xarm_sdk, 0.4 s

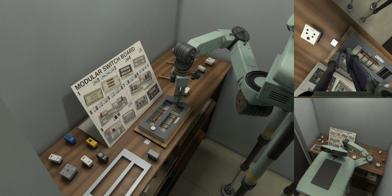R 532 46 875, 0 -1 -100, -61 79 -1, 17. Base. Camera 235 741 1566, 41 -60 -69, -82 -57 1
arm.set_servo_cartesian([532.2, 45.6, 874.6, -179.6, -0.1, -142.2])
arm.set_gripper_position(118)
base.move(0.0, 0.0, 0.0)

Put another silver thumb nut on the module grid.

arm.set_servo_cartesian([531.9, 45.7, 867.9, -180.0, 0.2, -142.2])
arm.set_gripper_position(62)
base.move(0.0, -0.1, 0.0)
